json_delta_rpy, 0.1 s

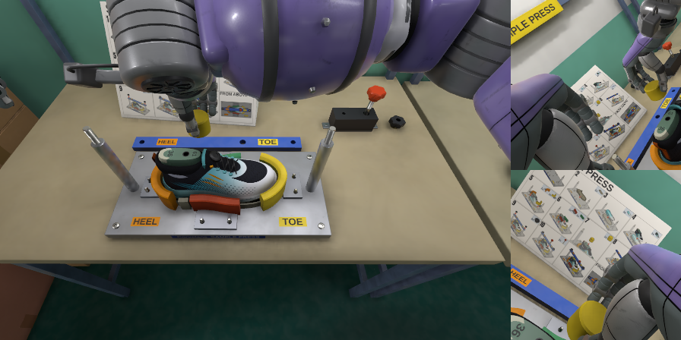R 471 103 219, 7 5 -100, 100 4 7, 34, tips 15 20 124, 21 69 125, 4 69 126, -12 62 122. L 367 313 317, 28 -20 -94, -77 54 -34, 35, tips 15 -22 125, 21 -72 125, 4 -72 125, -12 -72 122. Base. Head 0 54. Camera 161 0 496, 58 0 -81, 0 -100 0

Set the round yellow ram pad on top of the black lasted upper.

{"right": {"position": {"x": -4.7, "y": 8.4, "z": -4.2}, "rotation": {"roll": -0.1, "pitch": 0.0, "yaw": -0.7}, "grip": 0.20}}
